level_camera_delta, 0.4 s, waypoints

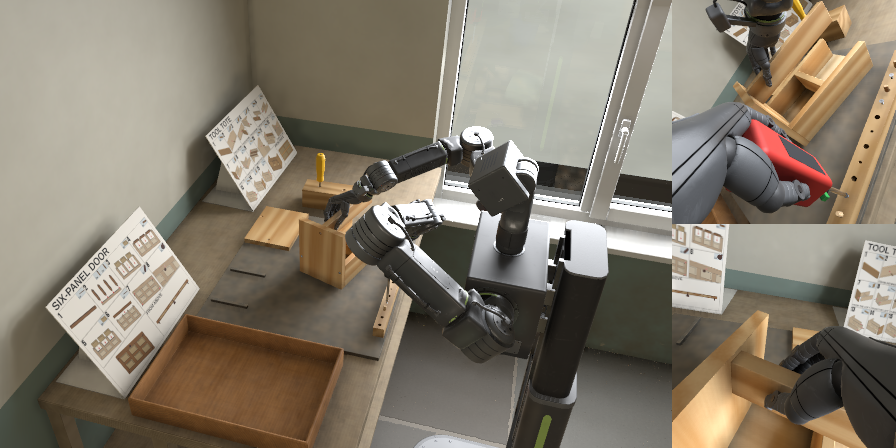R 8 1138 1574, -27 86 -42, -84 0 54, 11, tips 13 27 104, 17 51 105, 4 51 105, -11 51 102, -24 50 92. L 164 1100 1397, -1 100 1, 69 2 -72, 35, tips 13 -14 104, 18 -63 105, 3 -62 105, -10 -62 102, -23 -59 92. Base. Camera 2134, 1 58 81, 100 -2 0

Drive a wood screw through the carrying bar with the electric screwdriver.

R500499501500501500489t507544471i499476488m500487494r501492497l502495499 L500506500500500500485t505452476i499523493m500522491r500507498l500500500 B500500500
